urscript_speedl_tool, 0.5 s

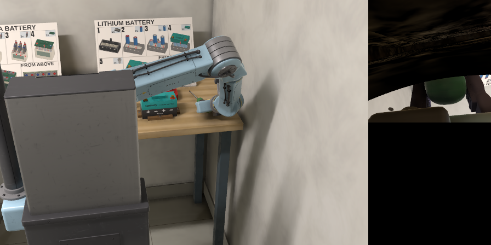R 106 813 1526, -32 50 81, -93 0 -37, 31. Camera 835, 1 50 86, 100 -1 0

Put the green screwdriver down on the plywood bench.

speedl(in_tool([0.006, 0.001, 0.002, 0.00, 0.00, 0.00]), a=5)
rq_move(77)
